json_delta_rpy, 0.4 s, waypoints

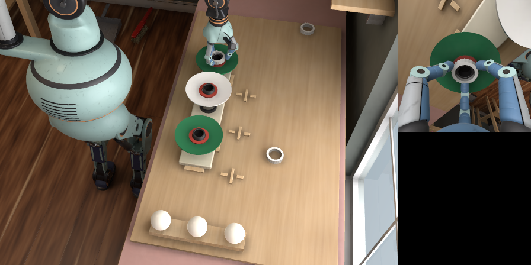R 82 -426 106, 0 -1 -100, -18 98 -1, 48, tips 0 -32 146, 28 16 146, -28 17 146. Base. Camera -1001 -625 1187, 57 14 -81, 23 -97 -1

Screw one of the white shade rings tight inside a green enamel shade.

{"arm": {"position": {"x": 0.0, "y": -0.3, "z": -0.2}, "rotation": {"roll": 0.1, "pitch": 0.2, "yaw": 30.1}, "grip": 0.44, "thumb": {"thumb_x": 0.0, "thumb_y": -7.3, "thumb_z": 0.0}, "index": {"index_x": 5.2, "index_y": 2.6, "index_z": 0.1}, "middle": {"middle_x": -5.4, "middle_y": 2.9, "middle_z": 0.1}}}
